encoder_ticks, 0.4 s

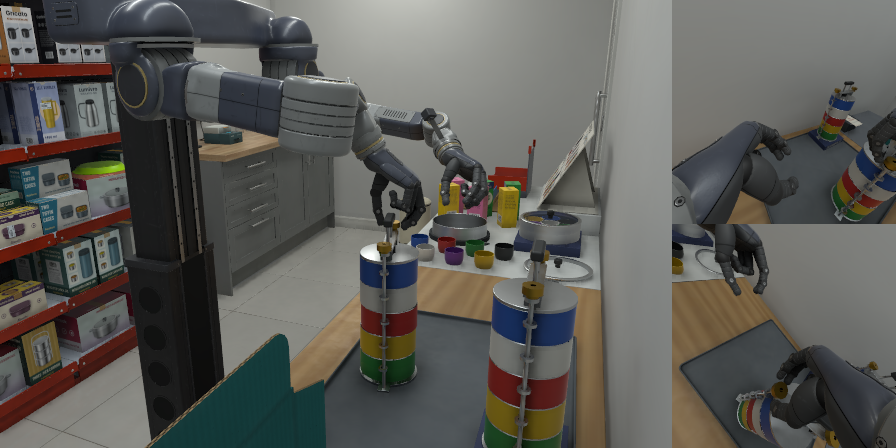R joints 9 83 -95 111 51 -86 86, 369 58 287, -11 -4 -99, 94 31 -11, 29, tips 15 25 124, 24 70 125, 7 69 125, -10 41 64, -21 39 59. L joints 89 69 -99 94 122 -48 -15, 451 250 286, -9 -71 -70, -97 21 -9, 32, tips 15 -23 124, 23 -70 125, 6 -70 125, -10 -41 66, -21 -39 59. Torso joints 779. Base. Camera 660 -882 575, -38 88 -29, 92 39 -2
2147,2989,971,3313,2628,1070,3030,29,15,25,124,24,70,125,7,69,125,-10,41,64,-21,39,59,3057,2828,918,3122,3437,1506,1880,32,15,-23,124,23,-70,125,6,-70,125,-10,-41,66,-21,-39,59,779,0,0,2048

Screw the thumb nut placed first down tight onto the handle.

2262,3076,933,3281,2866,1418,2420,29,15,25,124,24,70,125,7,68,125,-10,41,66,-21,39,59,3057,2826,913,3116,3441,1508,1871,32,15,-24,124,23,-70,125,6,-70,125,-10,-41,66,-21,-39,59,782,0,0,2048
